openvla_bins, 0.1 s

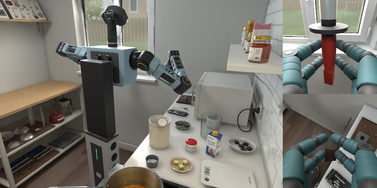R 218 -171 1575, -7 52 85, 99 -4 11, 4, tips 19 -10 130, 19 9 129, -19 16 131, -19 -16 131. L -307 -288 1850, 39 -31 87, 92 12 -37, 19, tips 19 16 130, 19 -19 130, -19 -18 131, -19 16 131. Base. Camera 650, -1 -94 -33

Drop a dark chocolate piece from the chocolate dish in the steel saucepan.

128 128 128 128 128 128 8 128 128 128 128 128 128 128 128 128 128 128 128 128 128 128 128 128 128 8 128 128 128 128 128 128 128 128 128 128 128 128 128 128 128
